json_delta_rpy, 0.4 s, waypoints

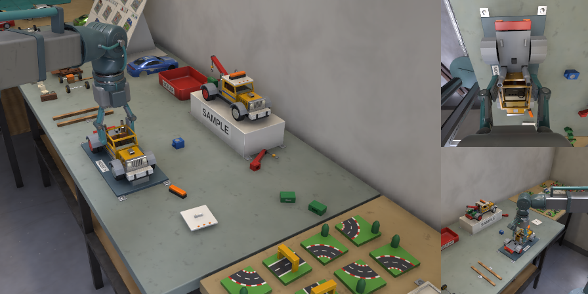R 493 -417 72, -1 0 -100, 30 -95 -1, 56. Base. Camera -474 -401 620, 82 -23 -53, -26 -96 1

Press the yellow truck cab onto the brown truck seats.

{"arm": {"position": {"x": -0.1, "y": 0.1, "z": -14.2}, "rotation": {"roll": 0.1, "pitch": 0.0, "yaw": 0.0}, "grip": 0.49}, "base": {"forward": 0.2, "left": 0.1, "turn_left": 0.0}}
